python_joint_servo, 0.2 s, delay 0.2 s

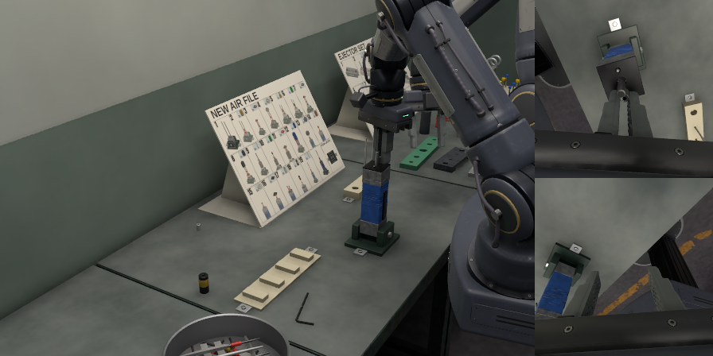R joints 27 10 1 120 -8 58 40, 289 -303 181, -17 30 -94, -86 -50 0, 55. L joints -38 51 19 89 -31 62 -49, 356 -138 199, 0 0 -100, 86 -52 0, 9. Torso joints 541. Base. Camera 77 1126 721, 36 -84 -41, -92 -39 -2
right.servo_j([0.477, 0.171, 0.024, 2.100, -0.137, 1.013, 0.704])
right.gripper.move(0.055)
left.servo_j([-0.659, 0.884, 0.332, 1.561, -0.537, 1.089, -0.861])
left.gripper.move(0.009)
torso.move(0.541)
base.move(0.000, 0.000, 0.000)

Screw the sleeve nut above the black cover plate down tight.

right.servo_j([0.477, 0.173, 0.024, 2.099, -0.137, 1.012, 0.704])
left.servo_j([-0.581, 0.904, 0.448, 1.567, -0.622, 1.127, -1.316])
left.gripper.move(0.024)
